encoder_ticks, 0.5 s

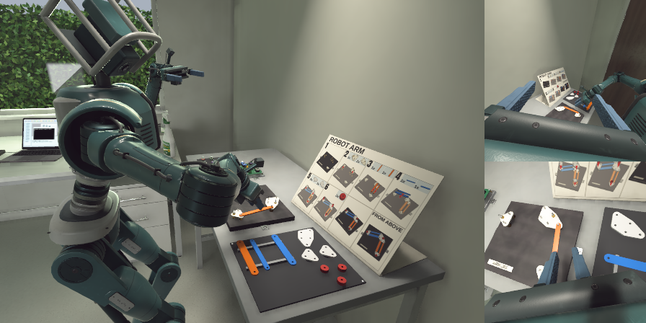R joints 82 57 -102 128 -138 55 60, 447 -145 83, 54 28 -79, 46 -89 0, 26. L joints 5 57 56 132 -56 71 -15, 305 277 453, 59 -81 -7, -81 -58 -12, 110. Torso joints 373. Base. Camera 170 -864 523, 28 89 -36, 96 -29 2
2984,2696,885,3510,480,2671,2728,26,2108,2701,2681,3555,1415,2855,1882,110,373,0,0,2048

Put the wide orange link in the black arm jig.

3058,2889,814,3485,841,2473,2124,30,2108,2701,2681,3555,1414,2855,1882,110,373,0,0,2048
